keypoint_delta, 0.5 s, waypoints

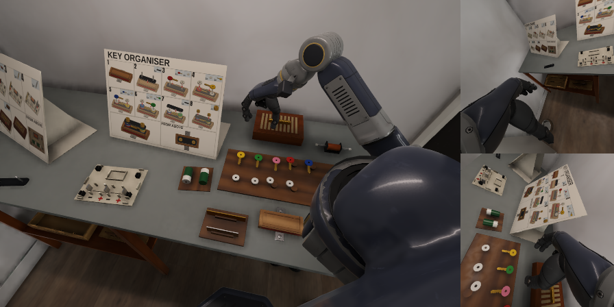R 89 401 468, 5 100 -3, -84 6 54, 65, tips 15 7 124, 24 87 126, 6 87 125, -10 40 66, -21 39 60. L -505 242 -29, 0 100 0, 56 0 -83, 96, tips 15 12 123, 21 -106 124, 4 -106 125, -13 -107 122, -28 -104 102. Base. Head -34 50. Camera 566, 0 76 65, 100 0 0

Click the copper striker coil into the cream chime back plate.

R680543518516499519490501487t500500500i500499500m500500500r500500500l501500499 L500500500 B500500500 E501500
